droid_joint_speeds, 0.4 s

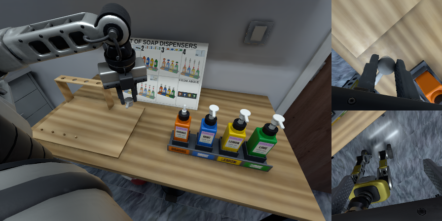R joints 149 47 -102 101 136 -113 59, 310 -211 445, 0 0 -100, 0 -100 0, 110. L joints 96 85 -83 131 -90 103 -76, 321 356 199, 8 15 -98, 86 -51 -1, 26. Torso joints 480. Base. Head 37 42. Camera 107 50 470, 59 45 -67, 60 -80 0

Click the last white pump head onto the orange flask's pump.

[0.01, -0.01, 0.00, -0.02, 0.01, -0.01, 0.00, 0.00, 0.22, -0.93, -0.14, -0.37, 0.16, 0.06, 0.58, 0.86, -0.006, 0.000, 0.000, 0.000, 0.00, 0.00]
